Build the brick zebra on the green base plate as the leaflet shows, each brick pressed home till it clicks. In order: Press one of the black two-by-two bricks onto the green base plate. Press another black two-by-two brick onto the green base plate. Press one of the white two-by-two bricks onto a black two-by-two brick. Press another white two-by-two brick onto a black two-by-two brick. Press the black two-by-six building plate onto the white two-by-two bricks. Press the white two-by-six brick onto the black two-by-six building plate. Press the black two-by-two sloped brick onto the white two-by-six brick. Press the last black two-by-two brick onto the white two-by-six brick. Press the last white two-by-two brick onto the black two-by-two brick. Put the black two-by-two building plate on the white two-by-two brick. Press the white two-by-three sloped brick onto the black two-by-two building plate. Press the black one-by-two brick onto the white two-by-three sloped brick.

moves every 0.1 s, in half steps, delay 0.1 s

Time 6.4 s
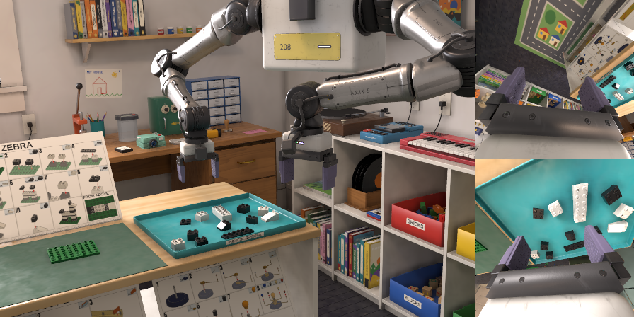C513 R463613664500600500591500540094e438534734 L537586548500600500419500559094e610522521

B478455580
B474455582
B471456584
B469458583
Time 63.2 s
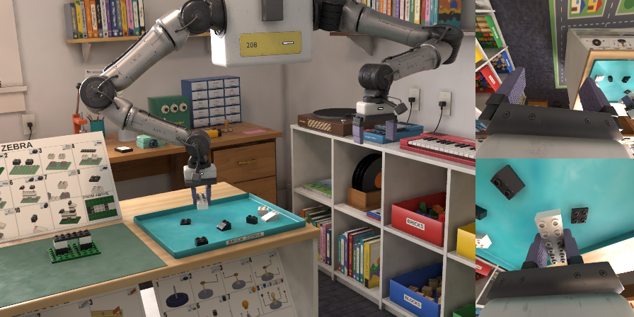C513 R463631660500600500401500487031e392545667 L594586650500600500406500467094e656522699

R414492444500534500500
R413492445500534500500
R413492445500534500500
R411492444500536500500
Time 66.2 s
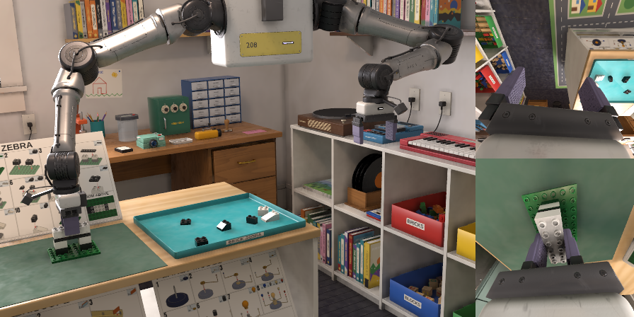C513 R381632609500600500455500589031e383523661 L593586650500600500406500467094e656522699

R507526507
R510532510
hold
hold
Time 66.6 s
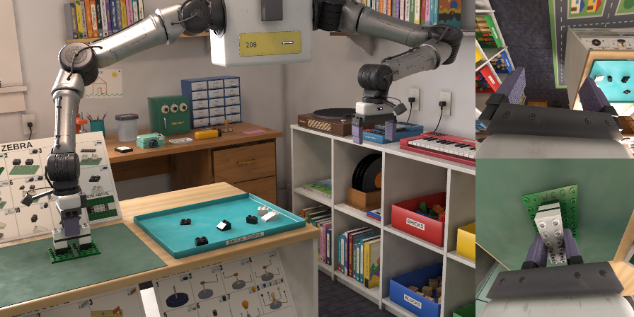C513 R381633609499600499455500590031e383524661 L593586649500600500406500467094e656522699

hold
R506514506
R503504503501500499516
R501500501
hold
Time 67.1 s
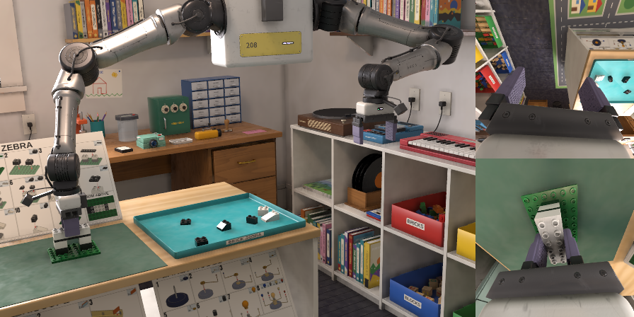C513 R381633609500600500455500590031e383524661 L594586650500600500406500467094e656522699

hold
hold
hold
hold
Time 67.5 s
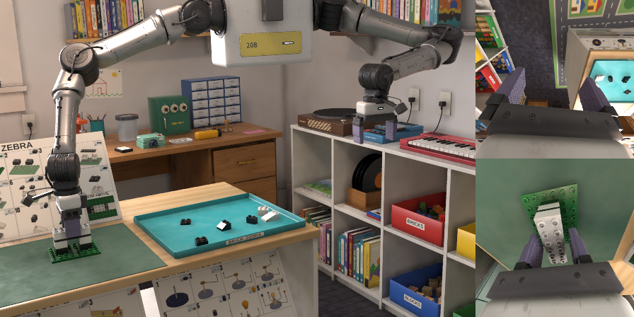C513 R381633609500600500455500589047e383524661 L594586650500600500406500467094e656522699

hold
R500488500
R504472501
R524462507500498500500
R551462517
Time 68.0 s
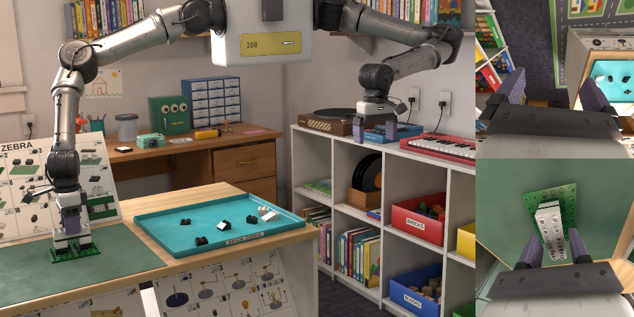C513 R381630609500600500455500590047e382521662 L594586650500600500406500467094e656522699

R578474528500498500500
R592488533500498500500
R597500533501496499500
R597506533
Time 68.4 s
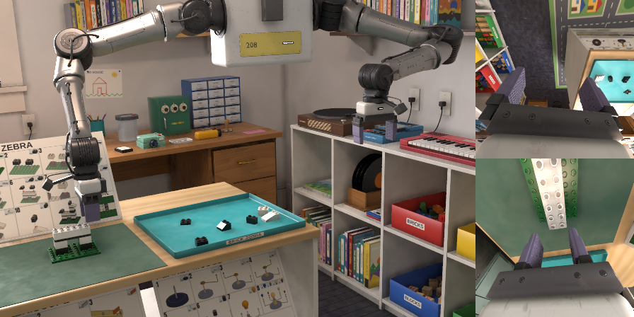C513 R396624614500600500454500589047e379514662 L594586650500600500406500467094e656522699

R600508533500498500500
R599510535500498500500
R597510533500496500500
R597510533
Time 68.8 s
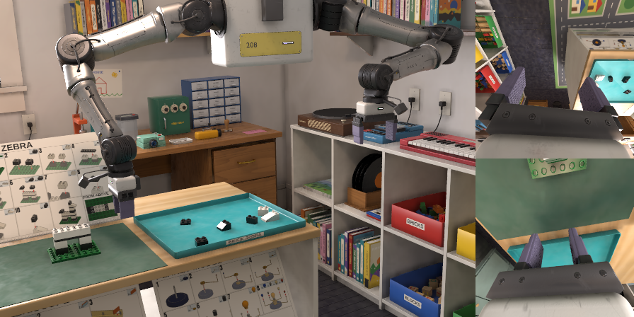C513 R418626622500600500452500588047e381519662 L594586650500600500406500467094e656522699

R597510533501498499500
R597510533501498499500
R597510533500496500500
R600510533
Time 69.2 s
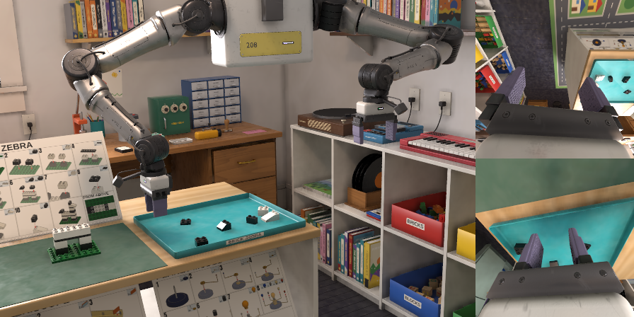C513 R439628629500600500450500587047e385530662 L594586650500600500406500467094e656522699

R599510535500498500500
R599510535500496500500
R597510533
R596510532500498500500
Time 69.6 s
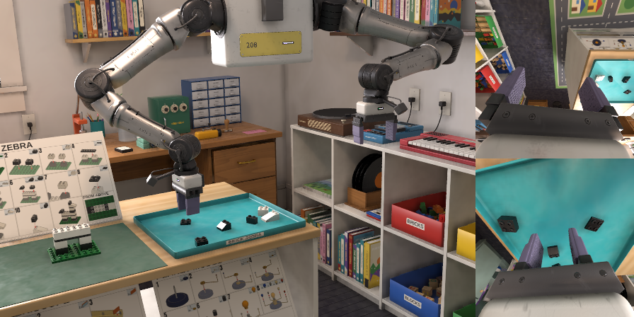C513 R461630637500600500448500585047e394545662 L594586650500600500406500467094e656522699

R589514530501496499500
R576516526
R549516516500498500500
R527516510
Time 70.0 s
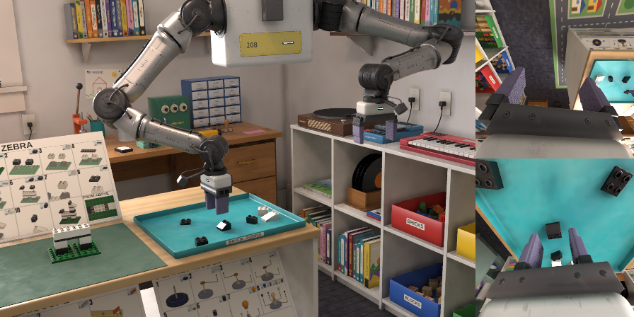C513 R480633643500600500446500584047e406558662 L594586650500600500406500467094e656522699

R510510504
hold
hold
R499510499500498500500
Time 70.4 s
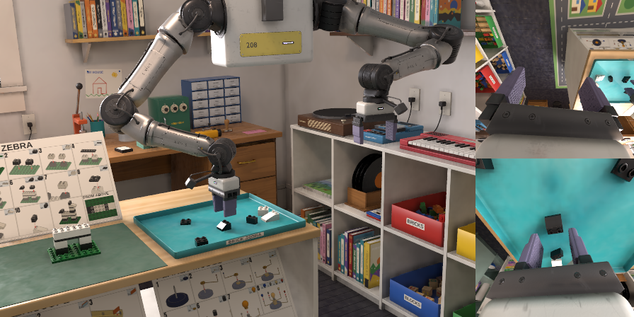C513 R484635644500600500446500584047e409561662 L594586650500600500406500467094e656522699

R499522499
R500532500
R499536501
R499534501
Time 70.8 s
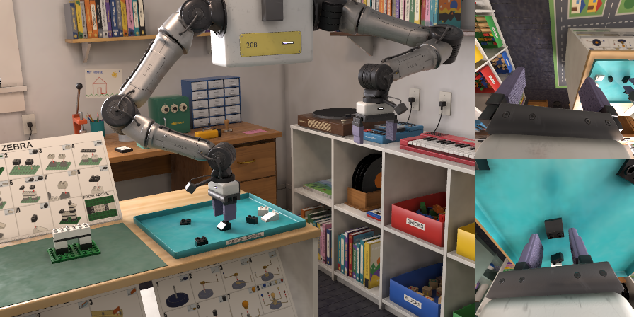C513 R484639644500600500445500584047e410562663 L594586650500600500406500467094e656522699

R499526499
R500516500
R500508500
R500504500
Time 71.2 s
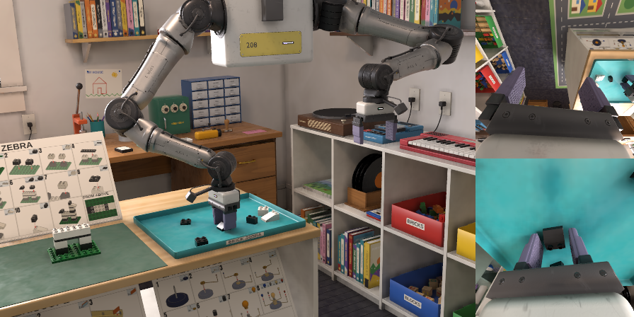C513 R483645644500600500445500584047e412564664 L594586650500600500406500467094e656522699

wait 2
R500500500500500500460
R500500500500500500460
R500500500500500500460
hold
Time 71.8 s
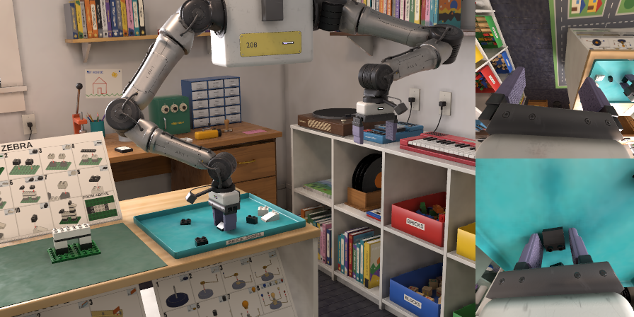C513 R483645644500600500445500584047e412564664 L594586650500600500406500467094e656522699

R500500500500500500462
hold
hold
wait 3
R500486500
